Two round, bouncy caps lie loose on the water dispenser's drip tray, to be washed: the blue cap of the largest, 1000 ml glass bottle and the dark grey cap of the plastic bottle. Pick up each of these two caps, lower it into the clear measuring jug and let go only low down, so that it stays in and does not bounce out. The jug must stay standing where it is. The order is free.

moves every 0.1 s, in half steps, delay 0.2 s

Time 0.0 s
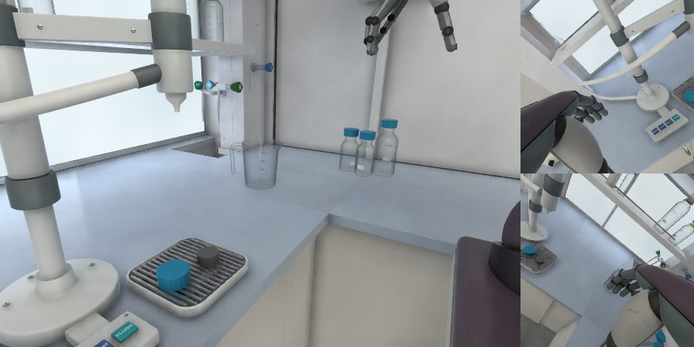C519 R570490404500600500416500554114t515476637i521609641m504609641r487610636l472611618e660454333 L457495280500600500584500446114t515524637i521391641m504391641r487390636l472389618e562450229

hold
Rm500498500
Ri498500500m500476498r500488501l500497502
Ri496500500m501443479r501451491l498472508
Ri495500500m502433452r502429464l501433494
Ri496500500m502454446r504439438l505424460
Rm502482462r503470450l507453439
Rm501496485l504487453
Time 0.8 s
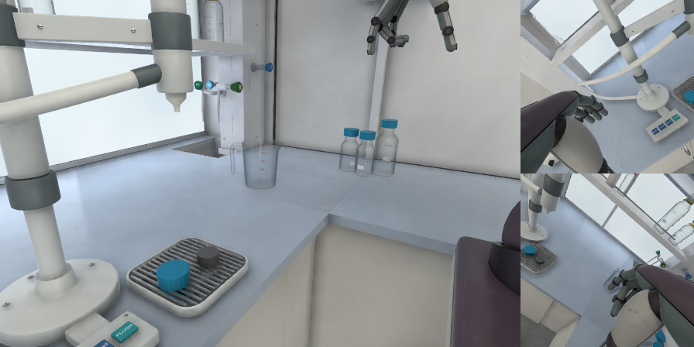C519 R570490404500600500416500554086t515475637i517609641m505544607r489547614l471560622e660454333 L457495280500600500584500446114t515524637i521391641m504391641r487390636l472389618e562450229

Rm500499495r500499492l502502482
Rt503498499i502500500m500496498r500498495l501499496
Rt500498499i506489502m499499492r499499492l501500493
Ri507484503m499499492r500500492
Ri506484502m499499492r500500492l500501493
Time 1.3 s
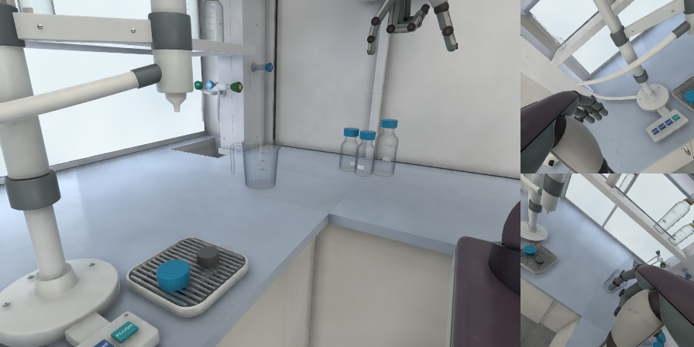C519 R570490404500600500416500554082t517474637i516609641m506533580r491530572l478530565e660454333 L457495280500600500584500446114t515524637i521391641m504391641r487390636l472389618e562450229

Ri503484501m500498494r500499494
Ri501484500m500498494r500499496
Ri500485499
Ri499487499r500500499l501499499
Ri499488499
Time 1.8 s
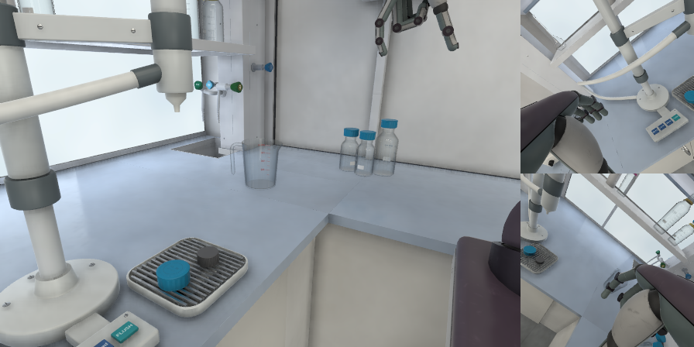C519 R570490404500600500416500554068t515474636i523582643m506532568r491529562l478531557e660454333 L457495280500600500584500446114t515524637i521391641m504391641r487390636l472389618e562450229

Ri499490500
Ri499490499
Ri499490499
Ri499489498
hold
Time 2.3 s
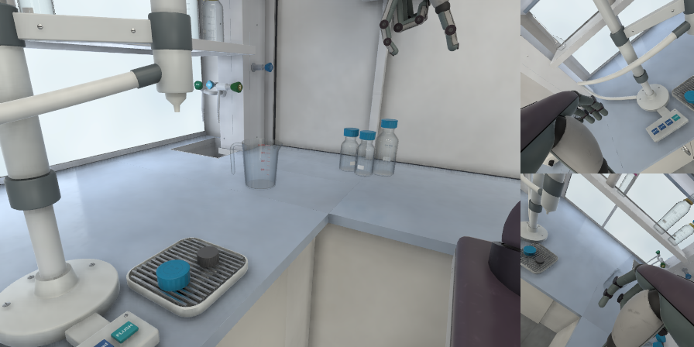C519 R570490404500600500416500554059t515473636i522564642m505531567r491529561l479530556e660454333 L457495280500600500584500446114t515524637i521391641m504391641r487390636l472389618e562450229

hold
R484514493498496501500i500499500
R467528485498492504500
R441550472494486506500
R426564463492480507500 L501498502
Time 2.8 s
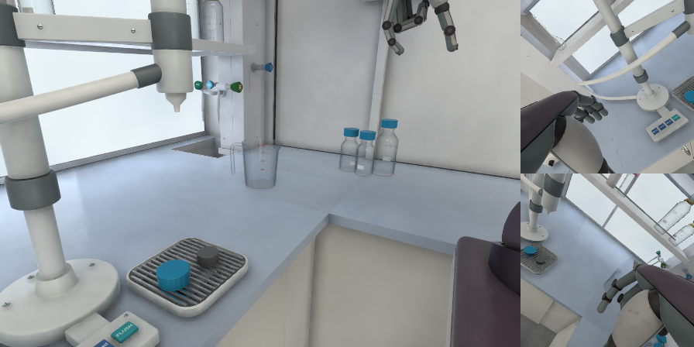C519 R569490403500600500415500553055t515473636i521555640m505531567r491529561l479530556e660454333 L457495280500600500584500446114t515524637i521391641m504391641r487390636l472389618e562450229

R413574457492478510500
R409578454492476510500
R408580453492476510500
R408580453492476510500
R407580454492476510500
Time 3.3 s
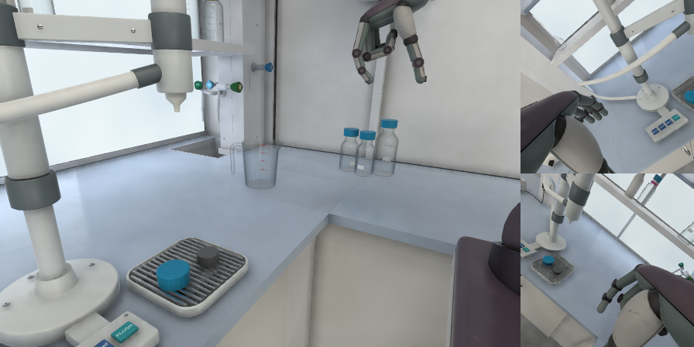C519 R552504395495600494409498540055t515473636i521555641m505531567r491529561l479530556e658451340 L457495280500600500584500446114t515524637i521391641m504391641r487390636l472389618e562450229

R408580455493476511500
R408580455493476511500
R409580454491478512500
R408580453490478511500
R407578454490478511500
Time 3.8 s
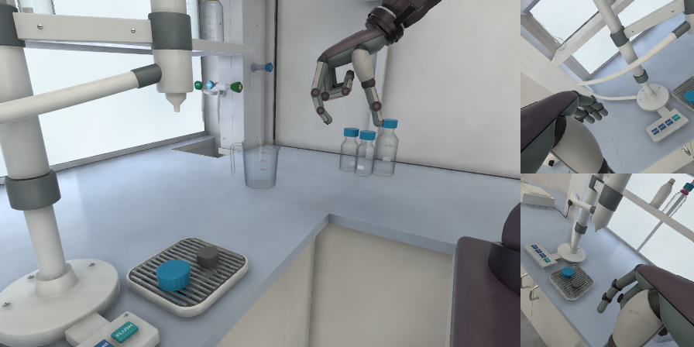C519 R533521385491599488403494524055t515473636i521555641m505531567r491529561l479530556e648445355 L457495280500600500584500446114t515524637i521391641m504391641r487390636l472389618e562450229

R408580455492476510500
R410578459493478511500
R424566464495480510500
R440550471494486509500
R452536475494488509500
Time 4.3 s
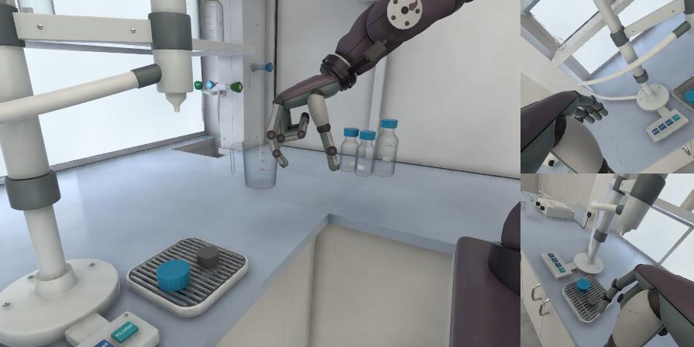C519 R513538375488597480401489509055t515473636i521555641m505531567r491529561l479530556e628442375 L457495280500600500584500446114t515524637i521391641m504391641r487390636l472389618e562450229

R458534477495490508500
R449542474497488507500
R430554473497486507500
R412566474495484508500
R399570480495486508500
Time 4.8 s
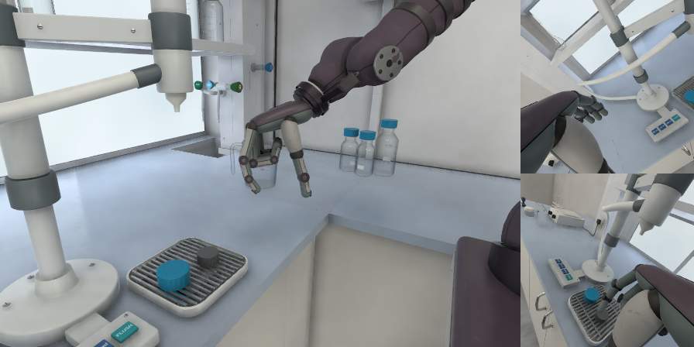C519 R502546369486596475401485500055t515473636i521555641m505531567r491529561l479530556e613445386 L457495280500600500584500446114t515524637i521391641m504391641r487390636l472389618e562450229

R395570484495488508500e364546522
R391566489497490507500e369552516
R394560494
R400552500498496504500
R414542505
